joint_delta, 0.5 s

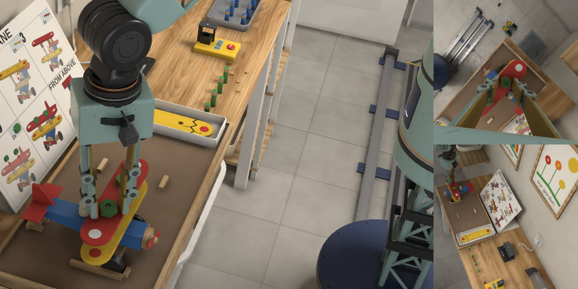R joints -48 55 71 0 53 -75, 670 721 185, 0 0 -100, 83 55 0, 42. Torso joints 210. Camera 352 1591 1076, 13 -77 -63, -96 -25 12

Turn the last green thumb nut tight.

R500501499499501501475
